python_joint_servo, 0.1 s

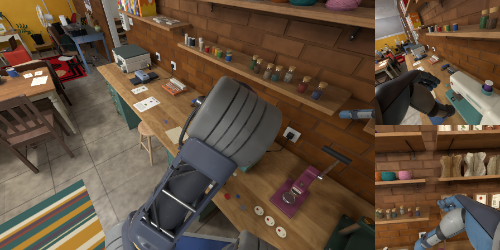R joints 24 -45 -16 133 17 18 28, 443 -314 716, 85 14 -51, 31 -91 27, 81, tips 13 -10 103, 18 89 104, 3 90 105, -11 90 102. L joints -61 31 -47 106 13 6 64, 763 -90 440, 34 -45 -83, -80 -60 0, 55, tips 13 -6 105, 18 -73 106, 3 -73 105, -10 -74 102. Torso joints 711. Camera 149 4 907, 72 9 -69, 12 -99 0
right.servo_j([0.412, -0.790, -0.283, 2.315, 0.297, 0.307, 0.491])
right.gripper.move(0.081)
right.move_thumb(0.013, -0.010, 0.103)
right.move_index(0.018, 0.089, 0.104)
right.move_middle(0.003, 0.090, 0.105)
right.move_ring(-0.011, 0.090, 0.102)
left.servo_j([-1.059, 0.533, -0.816, 1.857, 0.220, 0.108, 1.118])
left.gripper.move(0.055)
left.move_thumb(0.013, -0.006, 0.105)
left.move_index(0.018, -0.073, 0.106)
left.move_middle(0.003, -0.073, 0.105)
left.move_ring(-0.010, -0.074, 0.102)
torso.move(0.711)

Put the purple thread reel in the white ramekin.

left.servo_j([-1.055, 0.700, -0.825, 1.659, 0.261, 0.228, 1.176])
left.move_thumb(0.013, -0.005, 0.105)
